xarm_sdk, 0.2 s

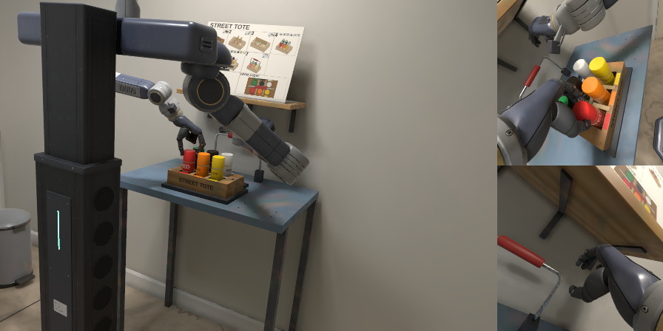R 651 -144 205, 80 1 -60, 60 0 80, 44, tips 15 17 125, 23 76 126, 6 77 126, -10 40 66, -21 39 60. L 410 39 141, 1 -2 -100, -71 70 -2, 36, tips 15 -19 124, 24 -69 125, 6 -70 124, -10 -43 56, -22 -41 51. Base. Camera -727 -706 460, 88 39 -25, 43 -90 11
right.set_servo_cartesian([651.0, -144.2, 205.1, 126.8, -0.2, 90.4])
right.set_gripper_position(393)
right.move_thumb(15.3, 17.1, 124.5)
right.move_index(23.4, 76.3, 125.7)
right.move_middle(6.3, 76.6, 125.6)
right.move_ring(-9.8, 40.2, 65.9)
right.move_little(-21.4, 39.1, 59.7)
left.set_servo_cartesian([410.4, 39.4, 140.9, -179.0, -0.3, -134.7])
left.set_gripper_position(319)
left.move_thumb(15.4, -18.6, 124.1)
left.move_index(23.7, -69.4, 124.6)
left.move_middle(6.4, -69.7, 123.5)
left.move_ring(-9.9, -43.1, 55.5)
left.move_little(-21.7, -41.4, 50.6)
base.move(0.0, 0.0, 0.0)

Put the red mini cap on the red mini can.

right.set_servo_cartesian([652.5, -144.3, 203.6, 127.0, -0.2, 90.4])
right.set_gripper_position(395)
right.move_thumb(15.4, 16.8, 124.6)
right.move_index(23.4, 76.4, 125.8)
right.move_middle(6.3, 76.7, 125.6)
right.move_little(-21.1, 39.1, 59.8)
left.set_servo_cartesian([409.0, 41.5, 117.6, -180.0, -0.4, -134.6])
left.set_gripper_position(186)
left.move_thumb(20.7, -67.7, 102.6)
left.move_index(20.2, -45.6, 116.2)
left.move_middle(5.6, -47.1, 114.2)
left.move_ring(-10.2, -42.6, 55.7)
left.move_little(-21.0, -40.6, 51.2)
